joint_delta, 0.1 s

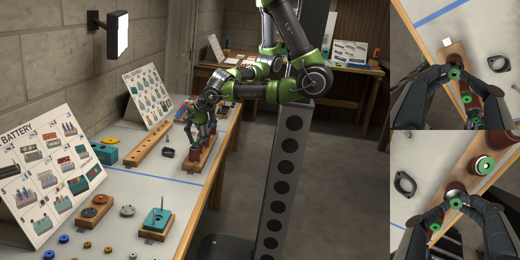R joints -59 -25 115 -14 -51 -158, 242 13 108, 0 0 -100, -74 -67 0, 14, tips 0 -16 144, 12 16 146, -12 14 146. L joints -10 -43 124 16 -43 155, 242 171 112, 0 0 -100, 89 -46 0, 15, tips 0 17 145, 12 -15 146, -12 -15 146. Torso joints 836. Base. Camera -20 1394 648, 20 -91 -36, -97 -24 8

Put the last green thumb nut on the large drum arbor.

R500499499500502501486t500514494i500488496m500492497 L500502492502506498486t500486494i500512496m500513495 B500500500
